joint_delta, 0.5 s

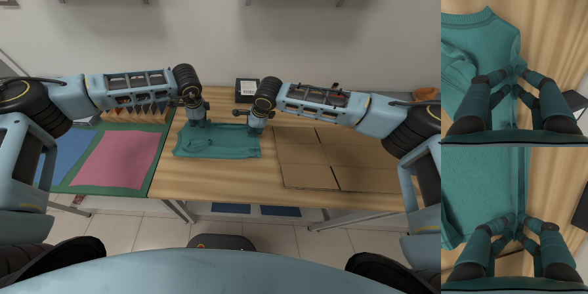R joints 91 33 -98 95 72 -74 66, 557 -109 36, 33 0 -94, 94 0 33, 0, tips 19 -5 132, 19 10 132, -19 7 132, -19 -8 132. L joints 96 33 -100 96 -104 73 65, 558 108 63, 34 -1 -94, 94 0 34, 0, tips 19 7 132, 19 -8 132, -19 -13 131, -19 3 131. Torso joints 620. Base. Head 3 54. Camera 127 4 490, 58 3 -82, 5 -100 0

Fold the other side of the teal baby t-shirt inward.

R505538463606374536610500t500527482i500460470m500459468r500539470 L498566460695334489670500t500472482i500540469m500539473r500464470
